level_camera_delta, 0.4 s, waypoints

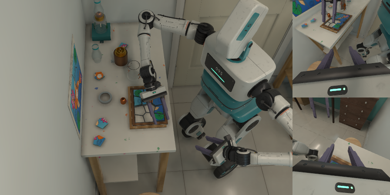R 102 1527 854, 30 65 -70, -92 0 -40, 59. L 307 1526 721, -52 64 56, 74 0 68, 65. Base. Camera 2433, 1 84 54, 100 -2 0

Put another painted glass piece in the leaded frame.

R500500500500500500500 L500500500500500500500 B518502566
